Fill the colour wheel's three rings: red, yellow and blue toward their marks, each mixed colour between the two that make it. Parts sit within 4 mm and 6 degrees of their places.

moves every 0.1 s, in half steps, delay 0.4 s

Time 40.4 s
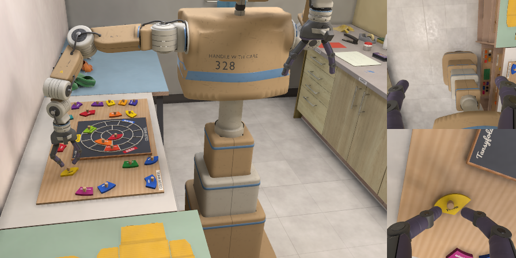C530 R387711549500600500589500545028t500477646i500522647e404604586 L590599514500600500402500482126t500575646i500426647e608535578

R500518502t500504500i500495500
R498522502t500504500i500495500
R500520502500500502500t500504500i500495500
R502510502t500504500i500495500
Rt500504500i500495500
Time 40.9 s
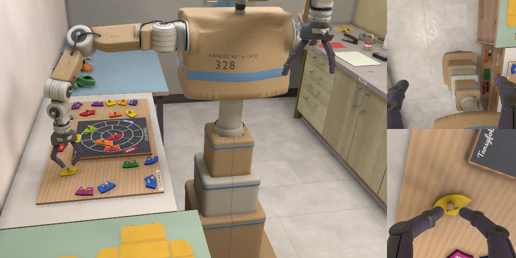C530 R386714549500600500589500546020t500481646i500518647e405603583 L590599514500600500402500482126t500575646i500426647e608535578

Rt500504500i500496500
R502492502t500501500i500498499
R502476504t500506497i500490495e496492510
R504456506500498500500t500511495i500481491e497484528
R507444522500492500500t500515493i500478489e496480548
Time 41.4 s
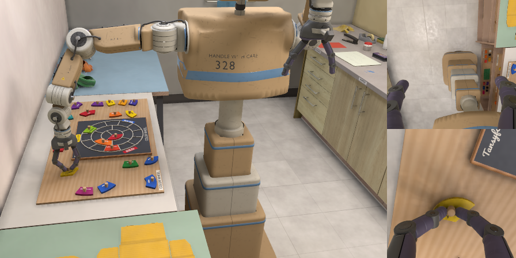C530 R386717549500600500589500545010t500486646i500512647e405603580 L590599514500600500402500482126t500575646i500426647e608535578

R514444537500486500500i500478489
R521456563500476500500t500515493i500478489
R528470581500466500500
R533484599500458498500
R538494612500454498500e520476583
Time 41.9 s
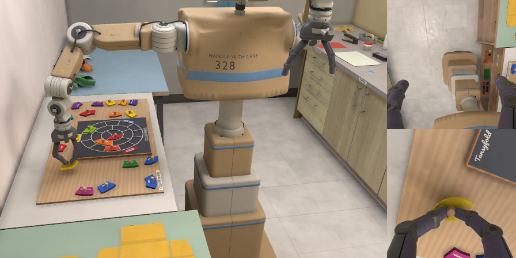C530 R387707553499600500587500550006t500487645i500510646e404599590 L590599514500600500402500482126t500575646i500426647e608535578

R542498618500450500500e526474585
R542498620500450500500e532470581
R540496618500450500500e536468570
R540496618500450498500e542470572
R537496604500456498500e537474556
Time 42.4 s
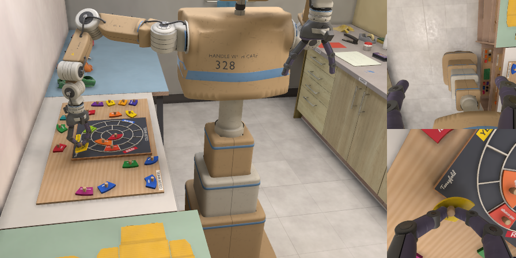C530 R396704578499600500562501579006t500488645i500510646e409592613 L590599514500600500402500482126t500575646i500426647e608535578

R533500595500462500500e526472531
R526510573500470500500e515486517
R519518555500476500500e509504514
R512526531500486500500e502520510
R507526518500492500500e500526508
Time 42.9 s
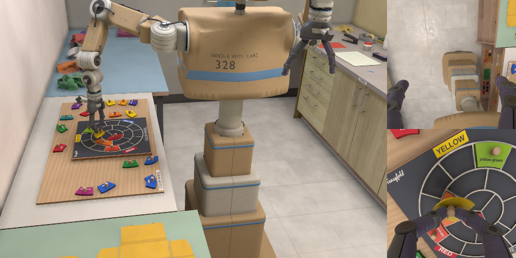C530 R406704606500600500525500597006t500488645i500510646e418584628 L590599515500600500402500482126t500575646i500426647e608535577

R502516508e498518502
R502504504
hold
hold
hold
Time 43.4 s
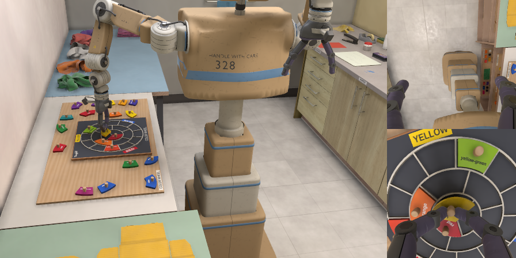C530 R408710615500600500513500599006t500488645i500510646e419587631 L590599515500600500402500482126t500575646i500426647e607535577

R502502502
R502506502502498500500
R502510500
R502514500e502520508
R502512502
R502508502
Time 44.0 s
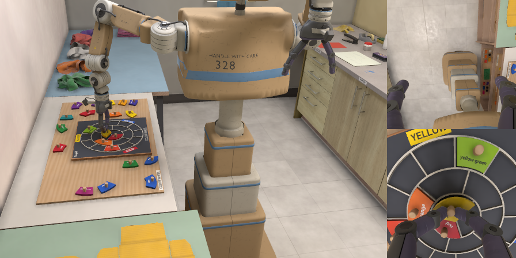C530 R408711615500600500513500599006t500488645i500510646e419588631 L590599515500600500402500482126t500575646i500426647e608535577

hold
hold
hold
hold
Rt500511495i500483493
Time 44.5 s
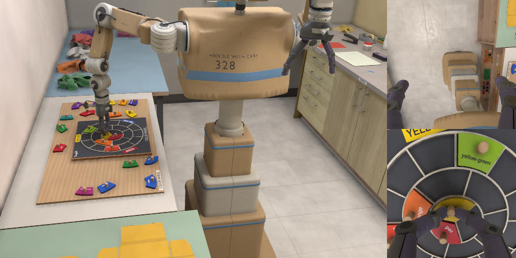C530 R408714615500600501512499599006t500488645i500510646e419592632 L590599515500600500402500482126t500575646i500426647e608535577

R502496502t500504499i500494498
Rt500499500i500501500
R500494502t500497500i500503500
R500480502t500495500i500505500e508488510
R500464500498502500500t500490500i500510500e508472506
R494460498498510500500t500493500e497464488
R486466493500520500500i500506500e489466477
R469480483500538500500e485488475
R455492478500556500500e485510481
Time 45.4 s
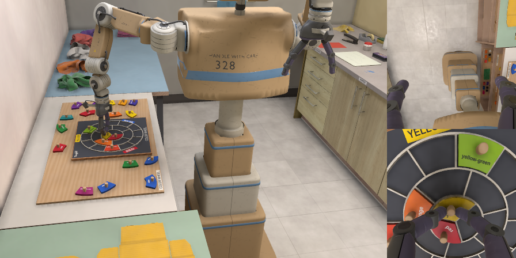C530 R408712614500600501512499599015t500483646i500514646e420589633 L590599514500600500402500482126t500575646i500426647e608535577

R443498473500570500500e485524485
R436498469500580500500
R434498467500584502500
R432496465500586502500
R434496465500584502500
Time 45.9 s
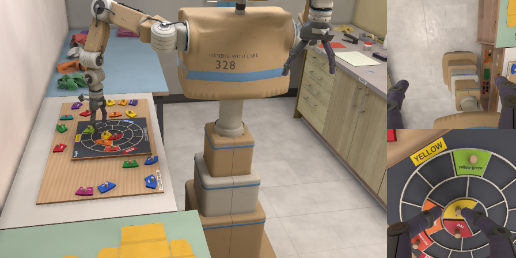C530 R400706611500600500544499590028t500477646i500522647e417586628 L590599514500600500402500482126t500575646i500426647e608535577

R434498465500584500500e481542471
R432498465500586500500e478550467
R432498467500584500500e480548455
R438496471500576502500
R449498476502564502500
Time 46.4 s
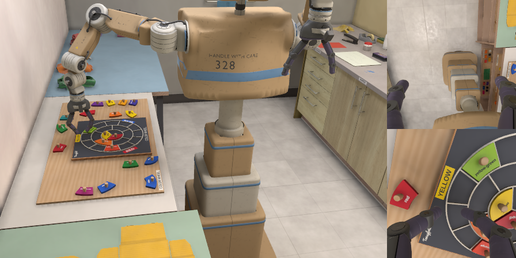C530 R383706601500600500593500536028t500477646i500522647e412595621 L590599514500600500402500482126t500575646i500426647e608535577

R463510482502550502500
R473520485500538500500
R482520493500524502500
R490514496500512502500
R498506500
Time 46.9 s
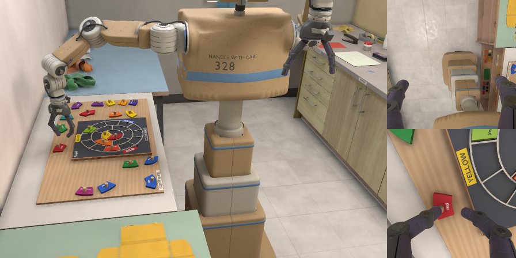C530 R367707593500600500595500469028t500477646i500522647e407605609 L590599514500600500402500482126t500575646i500426647e607536578

hold
hold
hold
hold
R502508502t500504500i500495500
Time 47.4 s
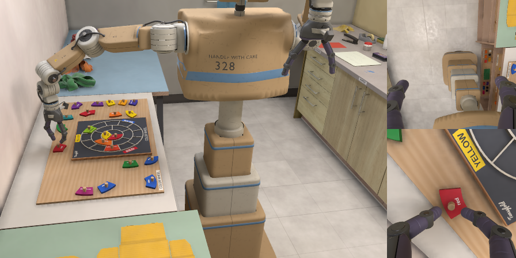C530 R363711591500600500589500455028t500477646i500522647e407609604 L590599514500600500402500482126t500575646i500426647e608536578

R498520500
R494522500500500502500i500495500e505540478
R500520500t500504500i500495500e509550484
R508512504500500500500i500495500
R508502504500500498500t500504500i500495500
Rt500504501i500495500
R504492500t500504501i500496500
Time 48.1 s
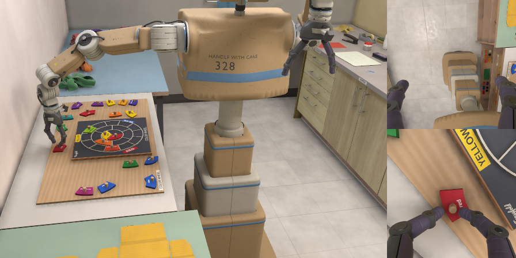C530 R362716591499600500589501455019t500481646i500517647e408616601 L590599514500600500402500482126t500575646i500426647e608535578

R506476502t500499500i500499500
R508458504500496500500t500505497i500490496
R518444503500486500500t500511494i500482491
R530444503500474500500t500515493i500478489
R548454504500456500500t500515493i500479489
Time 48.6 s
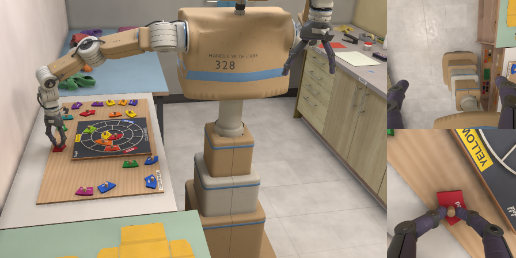C530 R362717591500600500589500455010t500486647i500512647e408616602 L590599514500600500402500482126t500575646i500426647e608535578

R566470505498440500500i500478489
R582484504498426500500e523474563
R590494504500418498500e527478553
R594498505500412498500e520482543
R598498505500410498500
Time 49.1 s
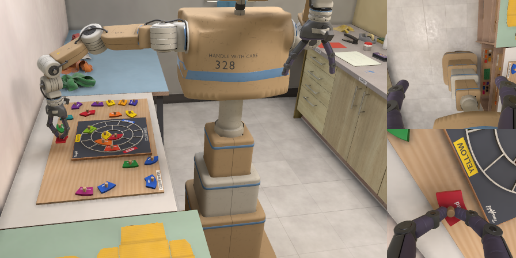C530 R370705591499600501598501478007t500487645i500510646e410605617 L590599514500600500402500482126t500575646i500426647e608535578

R598498503500410498500
R596498503500412498500e506460510
R594498505498412498500e495444488
R596498505498412498500e489444475
R596496505500414498500
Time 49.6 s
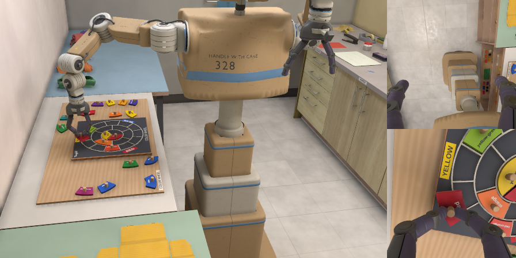C530 R393704592499600501586501552006t500487645i500510646e416599629 L590599514500600500402500482126t500575646i500426647e607535578

R594496505500414498500
R584498506500422498500
R574500504500430498500
R558508503500444498500e498524502
R542518504498460498500
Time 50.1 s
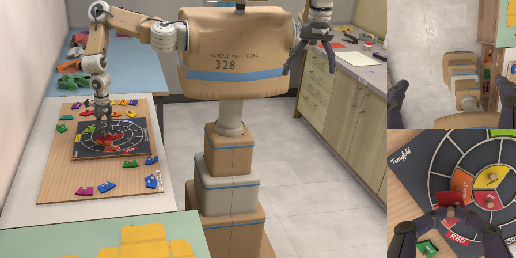C530 R418704593499600500522500597006t500487645i500510646e415588625 L590599514500600500402500482126t500575646i500426647e608535577

R526526503498476500500
R514526503500488500500e500536504
R506518502e502526504
hold
R502498502500500500500
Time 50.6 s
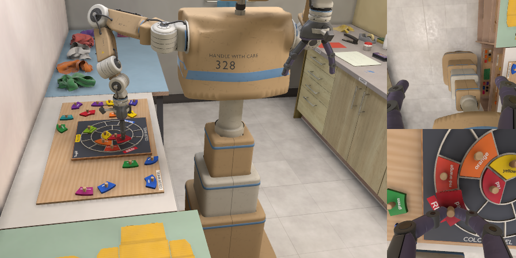C530 R434707594500600500472500596006t500487645i500510646e415595626 L590599514500600500402500482126t500575646i500426647e607535577

hold
R502498502
R502502504502500502500e507518514
R502506504504500506500e515538523
R500510504e523544529
R502512502e525544529
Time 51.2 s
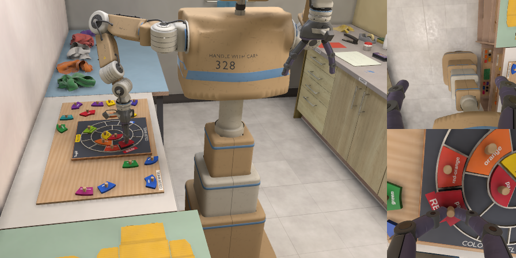C530 R435710594500600500468500595006t500487645i500510646e415598627 L590599514500600500402500482126t500575646i500426647e607535577

R502512502e521534525
R502508502e513522511
R502502502
R502500502
hold
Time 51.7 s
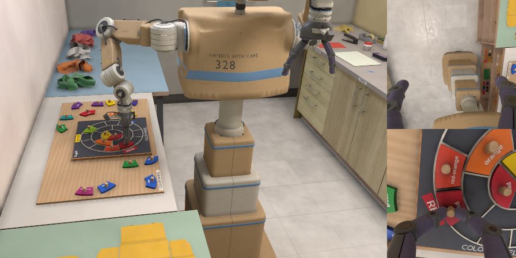C530 R435713594498600502468498595006t500487645i500510646e421608633 L590599515500600500402500482126t500575646i500426647e607535577

hold
Rt500508497i500488495
R500496502t500499500i500499500
Rt500498500i500502500
R500494502t500496500i500504500
R502480502t500492500i500511500e488476491
R502464500t500491500i500511500e477456481
R498462490498506500500t500496500i500508500e470448465
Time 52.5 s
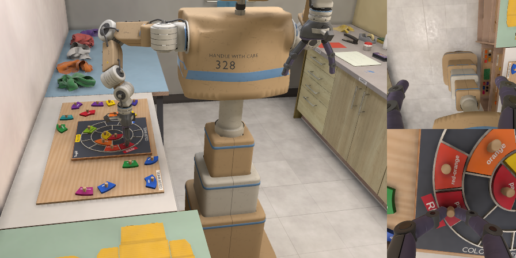C530 R435714594498600502468497595009t500485645i500511647e421609634 L590599514500600500402500482126t500575646i500426647e607535577

R491468474496516498500i500503500e466454456
R483480449494530496500
R476492425492540494500
R467498407490550493500t500500501
R463498394488558491500e475518447
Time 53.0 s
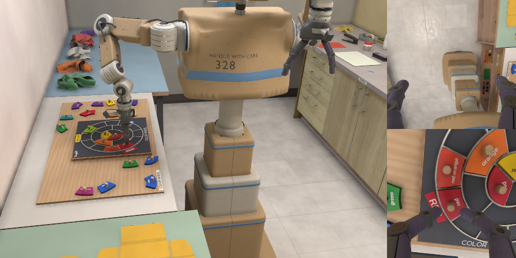C530 R434708592498600501471498596028t500477645i500522646e415599627 L590599514500600500402500482126t500575646i500426647e607535577

R463496390487562487500e481522449
R462496388487564487500e483524449
R463496392489562487500e485522443
R461496390491560484500e487522437
R461498390491560482500e489520434
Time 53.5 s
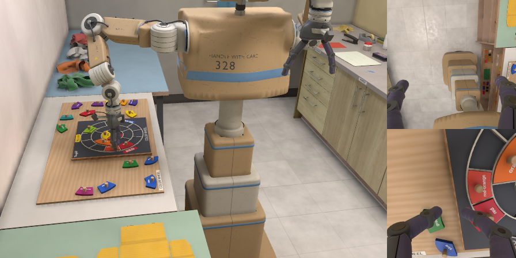C530 R427706569504600493513507599028t500478646i500522646e408601612 L590598514500600500402500482126t500575646i500426647e608535578

R463496390491560480500e491514430
R467496403493552482500e495502434
R470496415493546484500e494488426
R477508433493536488500e498480428
R486522455498526490500e503490434
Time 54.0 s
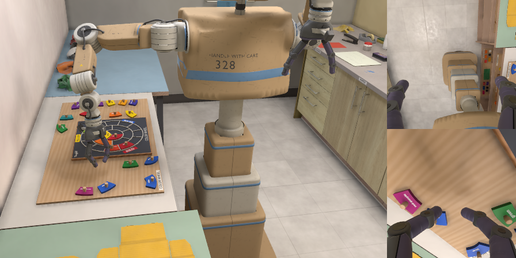C530 R416707540511597481564508576028t500478646i500522646e405606596 L590599514500600500402500482126t500575646i500426647e608535578

R491520470498516494500e503494448
R495516488498508498500e504496468
R500506498498504500500
hold
R500496504
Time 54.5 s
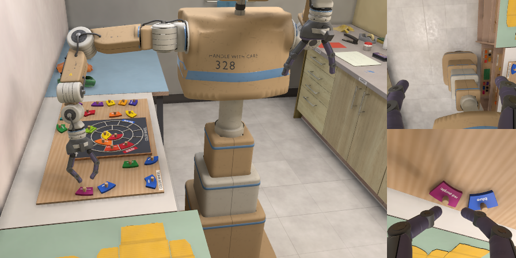C530 R410710520516595473586500550028t500478646i500522646e405604579 L590598514500600500402500482126t500575646i500426647e608535578

hold
R500498504t500506500i500495500
R500508502
R500518500t500506500
R500524500t500506500i500495500
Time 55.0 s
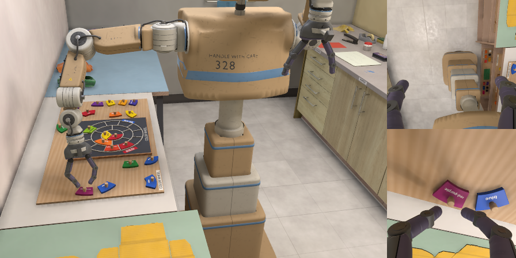C530 R410711519515595472588500548028t500478646i500522646e405604578 L590599514500600500402500482126t500575646i500426647e608535578

R502520502t500506500i500495500
R502510504t500505500
Ri500495500
Rt500504498i500495498
R500492504t500510495i500486494
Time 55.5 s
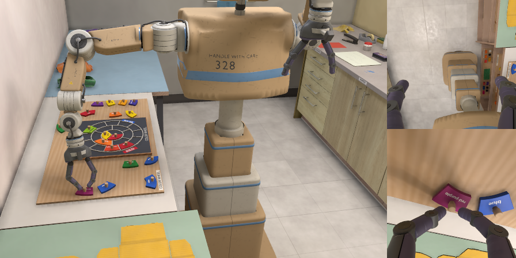C530 R409716519515595472588500548014t500486646i500516646e406604572 L590599514500600500402500482126t500575646i500426647e608535578

R502476504t500515492i500479489
R504458506500498500500t500514493i500480490e492490534
R509444518500494500500t500515493i500478489e490484547
R514442535500486500500e491480555
R523456557500476500500
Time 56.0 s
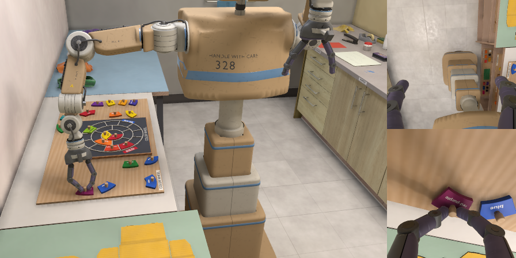C530 R409716519515595472588500548007t500489646i500513646e406604574 L590599514500600500402500482126t500575646i500426647e608535578

R530470579500468500500
R537484596500462498500i500478489
R541494608500456498500
R546498614500454498500e507478560
R546496614500454500500e511480554
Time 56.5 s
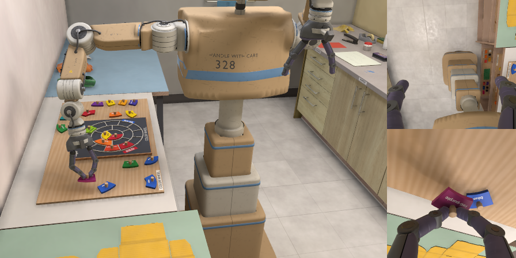C530 R413705528518595474581501559006t500490645i500513646e404599590 L590599514500600500402500482126t500575646i500426647e608534578

R546496614502454500500e510476550
R544498612502452500500e510472540
R546498616500452498500e514474537
R546498616500452498500e514474533
R546496616500452500500e513474529
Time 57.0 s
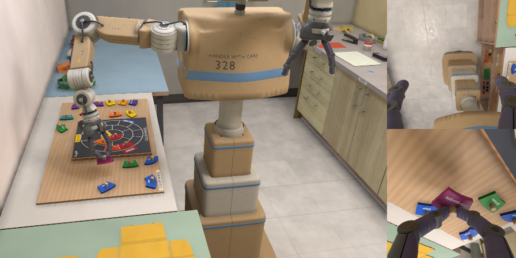C530 R424704556527595483552501585006t500490645i500513646e406593605 L590599515500600500402500482126t500575646i500426647e608535578

R544498614500454500500e513480527
R541498602500458500500e511484521
R536498588502462500500e509492518
R528508571502470500500
R519520551500480500500e505522518
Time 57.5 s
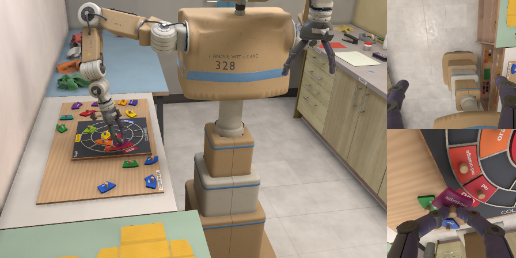C530 R435704586532595495513501599006t500490645i500513646e410586615 L590598514500600500402500482126t500575646i500426647e608535578

R510526532500488500500e523546557
R507528520500492500500e536562576
R506518510e524544547
Re509518516
hold
